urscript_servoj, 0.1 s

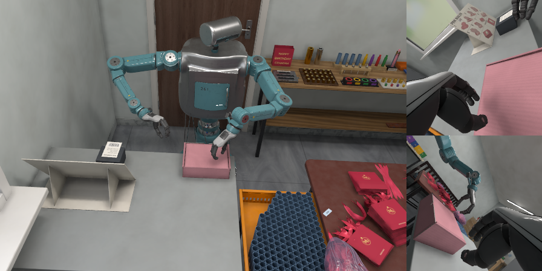R joints 61 84 -75 120 1 15 59, 478 -236 914, 47 43 -77, 36 70 61, 30, tips 15 24 124, 21 69 125, 4 69 126. L joints 86 27 -73 88 69 -63 11, 593 47 912, 0 0 -100, -68 74 0, 31, tips 15 -24 124, 21 -70 125, 4 -70 125. Torso joints 235. Base. Camera 1804 -42 2041, -77 0 -64, -4 100 5
servoj([1.0715, 1.4734, -1.3085, 2.0885, 0.0112, 0.2606, 1.0292]) # right
rq_move(175) # right
set_thumb([0.015, 0.024, 0.124]) # right
set_index([0.021, 0.069, 0.125]) # right
set_middle([0.004, 0.069, 0.126]) # right
servoj([1.4985, 0.4678, -1.2656, 1.5300, 1.2056, -1.1042, 0.1983]) # left
rq_move(172) # left
set_thumb([0.015, -0.024, 0.124]) # left
set_index([0.021, -0.070, 0.125]) # left
set_middle([0.004, -0.070, 0.125]) # left
set_torso([0.235])
set_base([0.000, 0.000, 0.0000])

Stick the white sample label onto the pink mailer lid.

servoj([0.9196, 1.5573, -1.2316, 1.9723, 0.2944, 0.4830, 0.7291]) # right
set_index([0.021, 0.070, 0.125]) # right
set_middle([0.004, 0.070, 0.125]) # right
servoj([1.5176, 0.4711, -1.2929, 1.5309, 1.2189, -1.0905, 0.2118]) # left
set_thumb([0.015, -0.023, 0.124]) # left
set_base([0.000, 0.000, -0.0001])
